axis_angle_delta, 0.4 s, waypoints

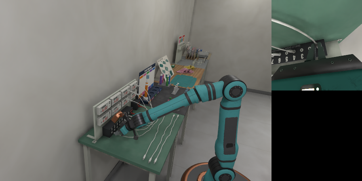R 781 45 41, 71 -17 -68, 23 97 0, 9. Base. Camera 470 1011 795, 18 -90 -39, -97 -22 5

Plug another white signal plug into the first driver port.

position: 1.6 -0.4 0.1; rotation: -0.62 0.22 -0.75 0.1; gripper: 0.0
base: 0.0 0.0 0.0
